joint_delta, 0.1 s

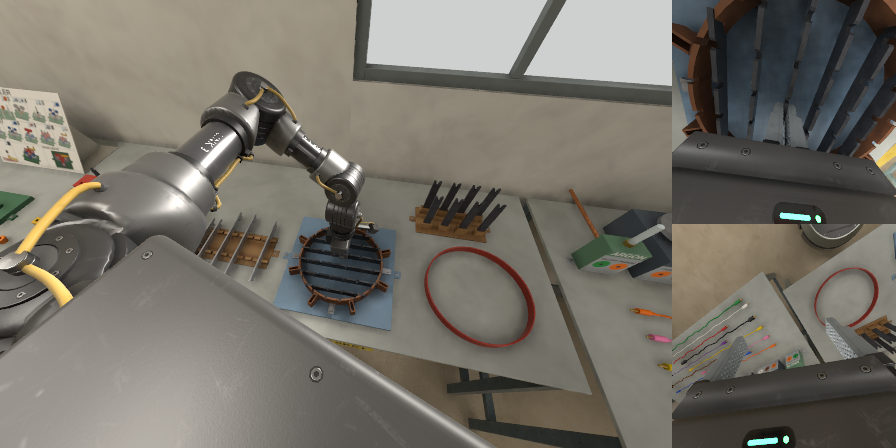R joints -14 138 17 106 -71 43 127, 418 -476 460, 0 0 -100, 0 100 0, 110. L joints 88 25 -126 108 -55 -12 -82, 446 206 41, 0 -1 -100, -95 -32 0, 5. Torso joints 783. Base. Head 30 53. Camera 114 37 691, 52 30 -80, 50 -87 0

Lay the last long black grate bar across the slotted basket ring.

L499499500499501499499513 B500500500
